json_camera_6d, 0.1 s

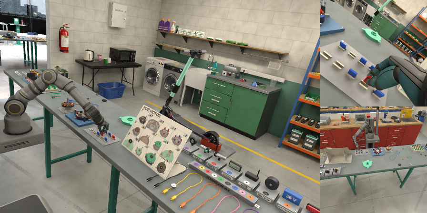R -385 169 1479, -29 84 46, 69 -15 71, 0, tips 12 33 104, 19 45 106, 5 45 105. Base. Camera 773, 15 -93 -34
{"arm": {"position": [-0.385, 0.169, 1.479], "rotation": [-0.668, -0.521, 0.532, 0.686, -0.154, 0.711], "gripper": 0.000, "thumb": [0.012, 0.033, 0.104], "index": [0.019, 0.045, 0.106], "middle": [0.005, 0.045, 0.105]}, "base": [0.000, 0.000, 0.000]}

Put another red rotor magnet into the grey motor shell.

{"arm": {"position": [-0.395, 0.114, 1.480], "rotation": [-0.623, -0.532, 0.573, 0.732, -0.140, 0.666], "gripper": 0.000, "thumb": [0.015, 0.052, 0.096], "index": [0.017, 0.033, 0.101], "middle": [0.004, 0.035, 0.100]}, "base": [0.000, 0.000, 0.000]}
